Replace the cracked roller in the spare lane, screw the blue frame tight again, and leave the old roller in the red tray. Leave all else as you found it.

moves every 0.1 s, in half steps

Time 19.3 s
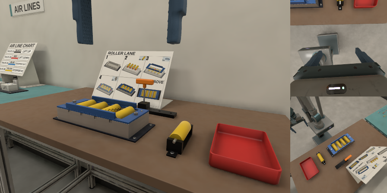C513 R495495303500600500592500461110e421442257

hold
B505500500
B518500500
B535500501
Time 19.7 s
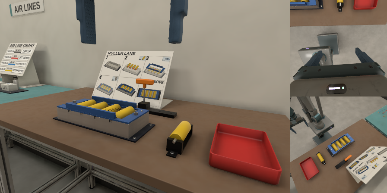C513 R496495306500600501592500461110e422442259

B548500501
B553500502
B550500501
B539500501
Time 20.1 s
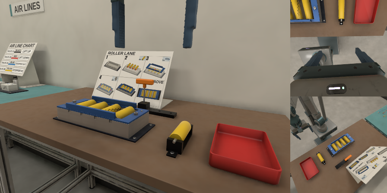C513 R504496326500600500592500462110e429442277

B521500501
hold
hold
hold
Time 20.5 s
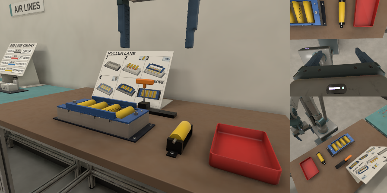C513 R505495328500600500592500462110e431442282

hold
hold
R494514524500528500460
R490532553500560500460
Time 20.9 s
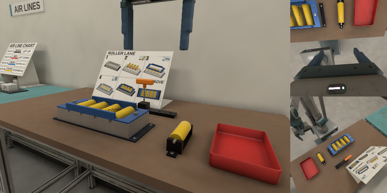C513 R505497331500600500587500451083e431442282

R483550583500592500460
R480558595500610500460
R478564601500622500465
R478570601500624500500
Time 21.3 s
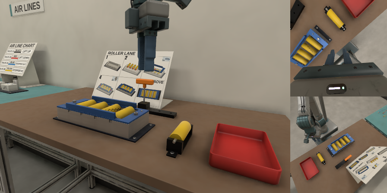C513 R501509350500600500530500405026e432440295

R478574597500624498500
R479576593500622498500
R479578591502622498500
R481580585502618500500
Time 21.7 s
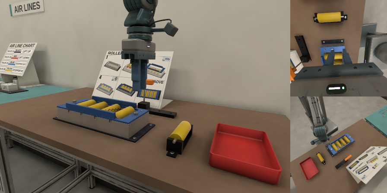C513 R497524368500600499449499414026e435441309

R485568569502598500500
R490550549502572498500
R494526526502540498500
R497510510
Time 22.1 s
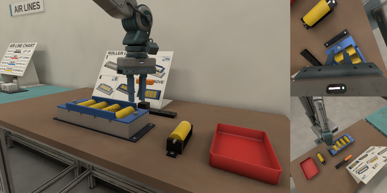C513 R495533377500600500417500444026e436443320

hold
hold
R500512500500536500500
R500526500500574500500
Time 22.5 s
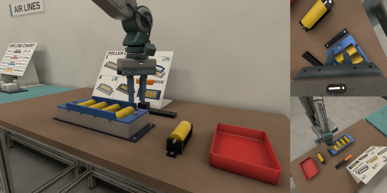C513 R495534377500600500410500457026e436443320

R498538500500598500500
R498540502500596500500e492506525
R498538500500574498500e492506525
R498534502500546498500
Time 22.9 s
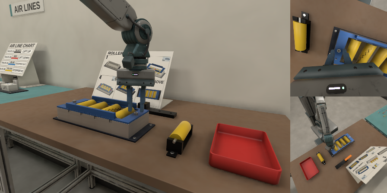C513 R494542377500600500401500513026e436445325

R500522500502520500500
hold
R500500500500500500500
hold
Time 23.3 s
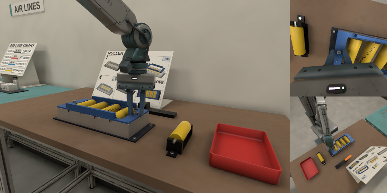C513 R494544377500600500402500519026e436445327

hold
hold
R500500500500500500474
hold
R498500498
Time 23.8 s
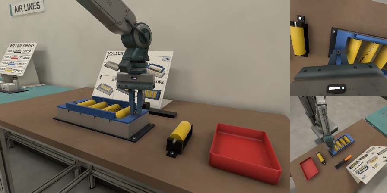C513 R494544377500600500402500519012e436445327

hold
R500500498500490500500
R500500498500470500500
R500500498500438500500
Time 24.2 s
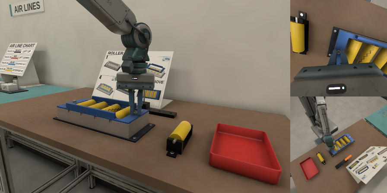C513 R494544377500600500400500506012e436445326

R500500498500406500500
R500500498500384500500
R500500498500376500500
R500500498498374500500
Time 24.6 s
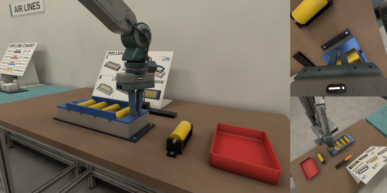C513 R494544377500600501425500433012e437444324

R500500498498374500500
R500500500498374500500
R500502500500374502500
R500502500500374502500
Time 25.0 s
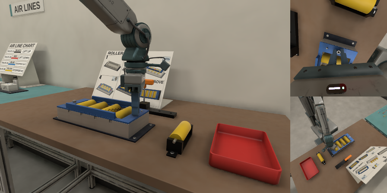C513 R494544377500600500503500400012e439444323

R500502500500374500500
R500502500500374500500
R500502500500374500500
R500502500500374500500
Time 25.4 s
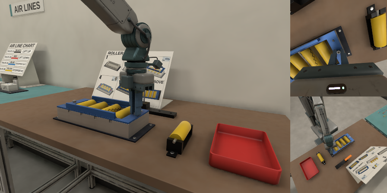C513 R494544377500600500578500437012e440444322

R500502500500374500500
R500502500500376500500
R500502500500376500500
R500502502500374500500
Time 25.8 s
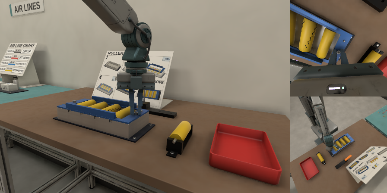C513 R494544377500600500598500518012e442444321

R500502502500374500500
R498502502500374500500
R498502502500374500500
R498502500500374500500
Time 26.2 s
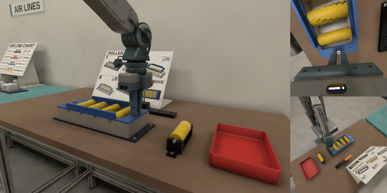C513 R494544377500600500550500587012e443444320

R498502500500374500500
R498502500500374500500
R498502500500374500500
R498502500500400502500
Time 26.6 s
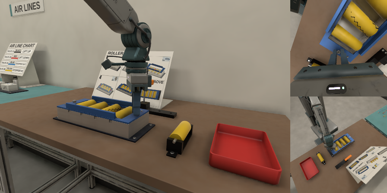C513 R494544377501600500467500594012e444444319

R498502500500446502500
hold
R498502500500498500500
hold
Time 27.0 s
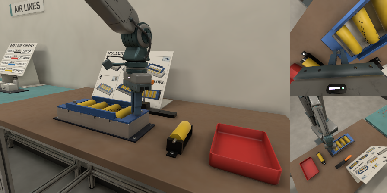C513 R494544377500600500454500589012e444444318

R498502500500508500515
R498502500500550500511
R498500500500598500500
R500500500500624500500
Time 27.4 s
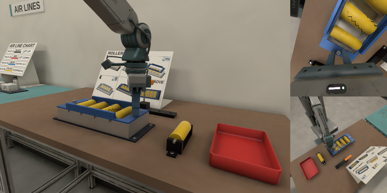C513 R494544377500600500495500600023e444444319

R500500500500630500500
R502500500498630500500
R500500500498630500500
R500500500500630500500
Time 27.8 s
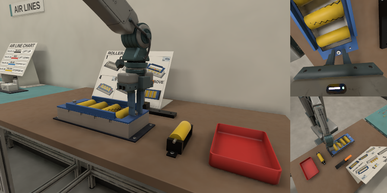C513 R494544377500600500575500567023e443444320

R500500500500630500500
R500500500500630500500
R500500500500630500500
R500500500500630500500e487500509
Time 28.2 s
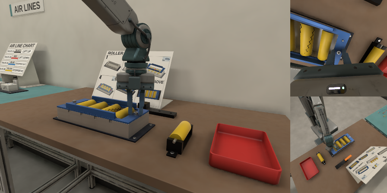C513 R494544377500600500599500483023e442444321

R500500500500630500500
R500500502500630500500
R500500500500630500500
R500500498500630500500
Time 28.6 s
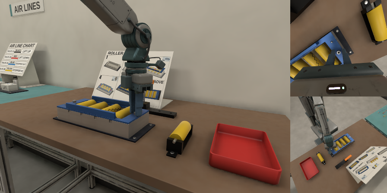C513 R494544377500600500549500413023e440444322

R500500500500630500500
R500500500500630500500
R500500500500630500500
R500500500500630500500
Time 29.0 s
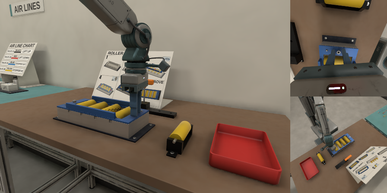C513 R494544377500600500462500407023e439444324

R500500500500630500500
R500500500500630500500
R500500500500630500500
R500500500500630498500
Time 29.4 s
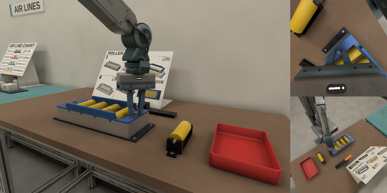C513 R494544377500600500404500472023e437445325

R500500500500622498500
R500500500500582500500
hold
R502500500500506500500
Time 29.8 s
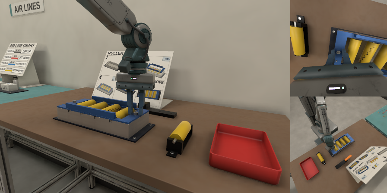C513 R494544377500600500402500519023e436445326

hold
hold
R500500500500450500477
R500500500500400500500
R500500498500372500500
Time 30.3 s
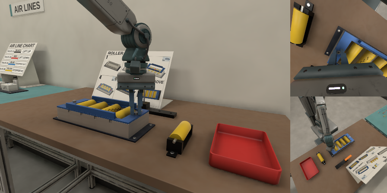C513 R494544377500600500403500476011e436445326

R500500498500370500500
R500500498500370500500
R500500500498370500500
R500500500498370500500
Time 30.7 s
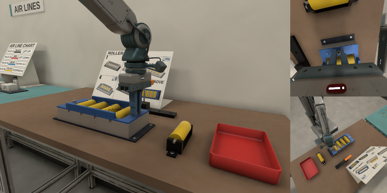C513 R494544377500600500457500409011e438444324

R500500500498370500500
R500500500500370502500
R502500500500370502500
R502500500500370502500
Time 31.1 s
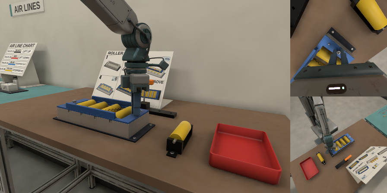C513 R494544377500600500544500410011e440444322

R502500500500370500500
R502500500500370500500
R502500500500370500500
R502500500500370500500
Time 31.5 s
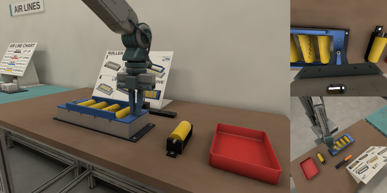C513 R494544377500600500598500478011e441444321

R502500500500370500500
R502500500502370500500
R502500500502370500500
R502500500500370500500
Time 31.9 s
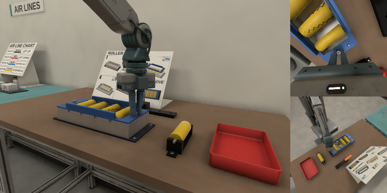C513 R494544377500600500578500563011e443444320

R502498500500370500500
R502498500500370500500
R502498500500368500500
R502498500500368500500
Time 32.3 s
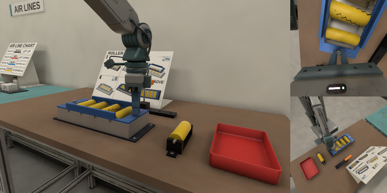C513 R494544377500600500499500600011e444444319

R502498500502378500500
R502498500502420500500
R502498500500466500500
hold
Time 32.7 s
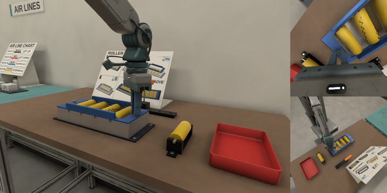C513 R494544377500600500454500589011e445444319

hold
R502500500500552498515
R500500500500600498512
R500500500500630498500
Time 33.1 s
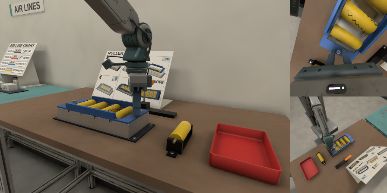C513 R494544377500600500494500600023e444444319

R498500500500632500500
R500500500500630500500
R500500500500630500500
R500500500500630500500e489500511
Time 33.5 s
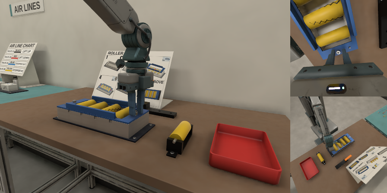C513 R494544377500600500575500566023e443444320

R500500500500630500500
R498500500500630500500
R500500498500630500500
R500500500500630500500
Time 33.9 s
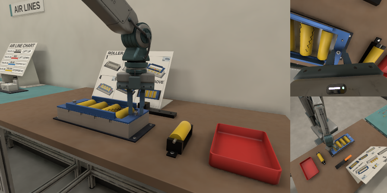C513 R494544377500600500599500483023e441444321

R500500500500630500500
R500500500500630500500
R498500500500630500500
R500500500500630500500
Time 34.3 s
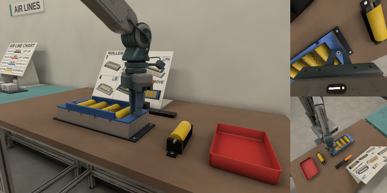C513 R494544377500600500548500413023e440444322

R500502500500630500500
R500500500500630500500
R498500500500630500500
R500500500500630500500
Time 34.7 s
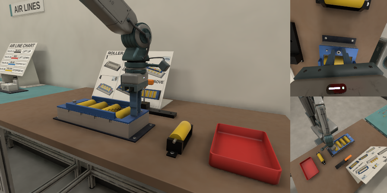C513 R494544377500600500462500408023e439444324

R500502500500630500500
R500500500500630498500
R500500500500630498500
R500500500500630498500
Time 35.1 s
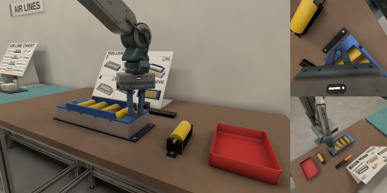C513 R494544377500600500404500472023e437444325

R500500500500622500500
R500500500500580500500
R500500500502534500500
R500500500
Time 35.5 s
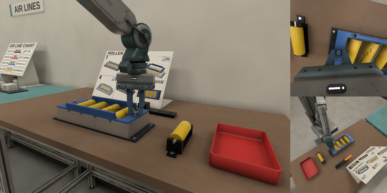C513 R494544377500600500402500519023e436445326

R500500500500500500500
hold
R500500500500474500477
R500498500500426500500
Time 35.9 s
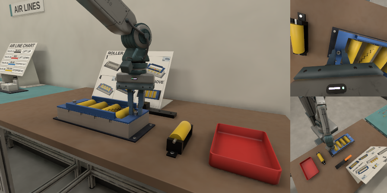C513 R494544377500600500400500508012e436445326

R500498500500386500500
R500498500500372500500
R500498500500370500500
R500500500500370500500
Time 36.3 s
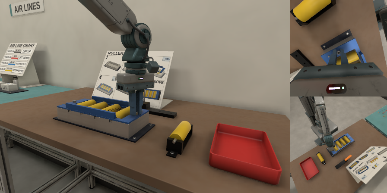C513 R494544377500600500430500428012e438444324

R500500500500370502500
R500500500500370500500
R500500500500370500500
R500500500500370500500
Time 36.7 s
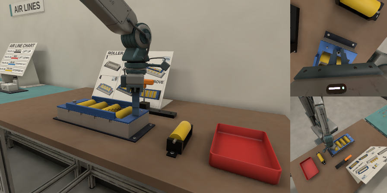C513 R494544377500600500512500401012e439444323

R500500500498370500500
R500500500498370500500
R500500500500370500500
R500500500500370500500
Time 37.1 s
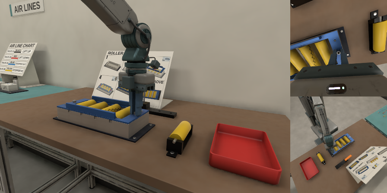C513 R494544377500600500585500447012e441444322

R500500500500368500500
R502500500500368500500
R502500500500370500500
R502500500500370500500
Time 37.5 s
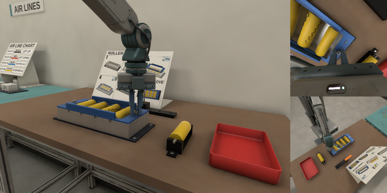C513 R494544377500600500594500534012e442444320

R502500500500370500500
R502500500500370500500
R502500500500370500500
R502500500500370500500
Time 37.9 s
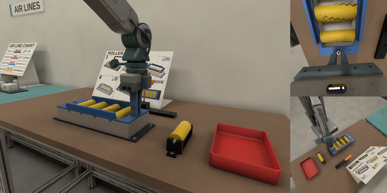C513 R494544377500600500532500595012e443444319

R502500500500370500500
R502500500500370500500
R502500500500396500500
R502500500500444500500
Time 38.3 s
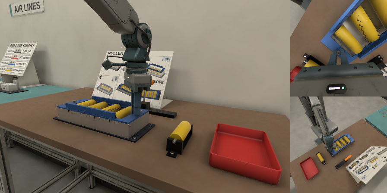C513 R494544377500600500456500590012e445444319

hold
hold
hold
R502500500500552500514
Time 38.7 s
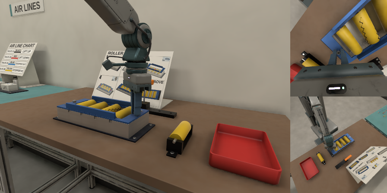C513 R494544377500600500455500589014e445444318

R502500500500600500511
R500500500500630500500
R498500500498630500500
R498500498498630500500
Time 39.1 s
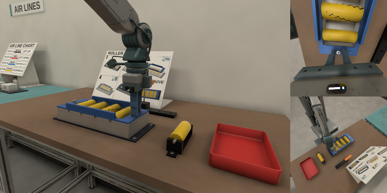C513 R494544377500600500539500592023e444444319

R500500500498630500500e487502509
R500500500500630498500
R500500502500630498500
R500500498500630500500
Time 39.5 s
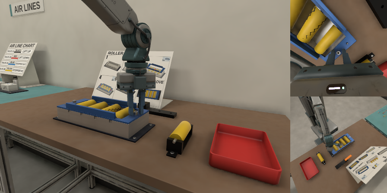C513 R494544377500600500596500527023e442444321

R500500500500630500500
R500500500500630500500
R500500500500630500500
R500500500500630500500
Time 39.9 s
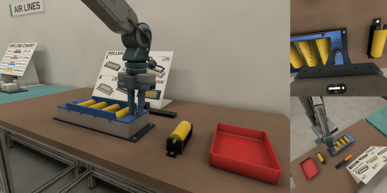C513 R494544377500600500582500442023e441444322

R498500500500630500500
R500500500500630500500
R500500500500630500500
R500500500500630500500
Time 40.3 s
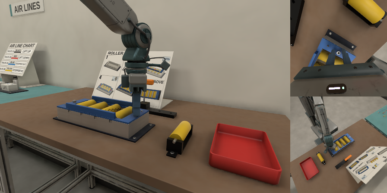C513 R494544377500600500506500400023e439444323

R500500500500630500500
R500500500500630500500
R500500500500630498500
R498500500500630498500
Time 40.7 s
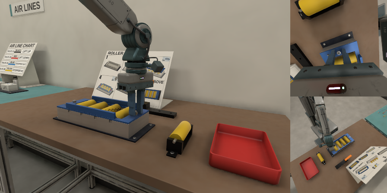C513 R494544377500600500426500433023e438445324

R500500500500630500500
R500502500500630500500
R500502500500622500500
R498500500500580498500
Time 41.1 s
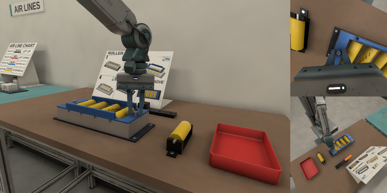C513 R494544377500600500401500512023e436445326

R500498500500534498500
R502500500500506500500
R500500500
hold
